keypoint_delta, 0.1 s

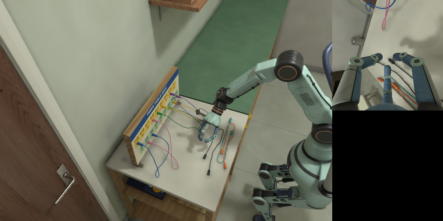R 128 1097 800, -48 67 -56, 39 74 55, 29, tips 0 -22 147, 20 11 147, -19 11 147. Base. Camera 1198, -4 73 68, 100 6 0

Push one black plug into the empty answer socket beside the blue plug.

R505521505522491475519500481t500499500i500500500m500500500
